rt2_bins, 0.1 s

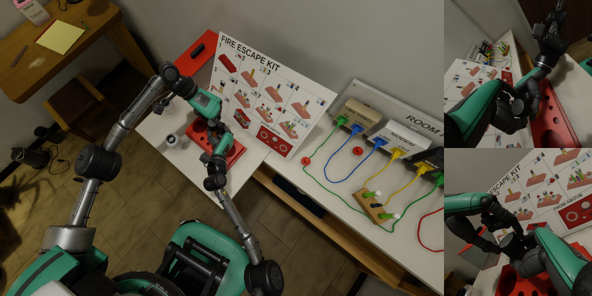R 636 122 88, 49 83 -28, 86 -51 1, 3, tips 19 34 122, 17 57 123, 6 47 61, -10 43 56, -22 42 51. L 628 113 138, 1 0 -100, 5 100 0, 26, tips 15 -20 124, 15 -77 125, 6 -45 62, -10 -43 56, -22 -42 51. Base. Camera 401 -132 754, 24 26 -94, 44 -89 -13

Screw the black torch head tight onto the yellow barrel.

0 128 128 128 128 128 128 255 128 128 128 128 128 128 128 128 128 128 128 128 128 128 128 128 128 127 128 127 165 174 128 129 128 128 127 128 128 128 128 128 128 128 128 128 128 128 128 128
